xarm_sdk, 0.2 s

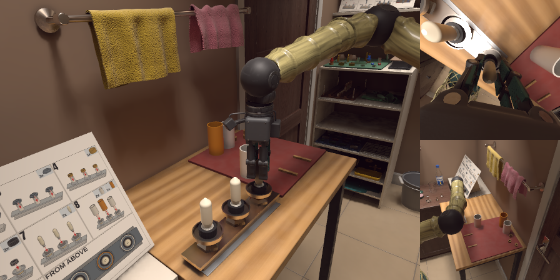R 680 -14 956, 0 0 -100, 25 -97 0, 32. Camera 444 556 1315, 50 -76 -41, -85 -53 -6
arm.set_servo_cartesian([679.8, -14.5, 956.3, -179.9, -0.1, 14.7])
arm.set_gripper_position(246)

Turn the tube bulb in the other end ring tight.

arm.set_servo_cartesian([680.1, -14.8, 955.0, -179.9, -0.1, 38.2])
arm.set_gripper_position(94)
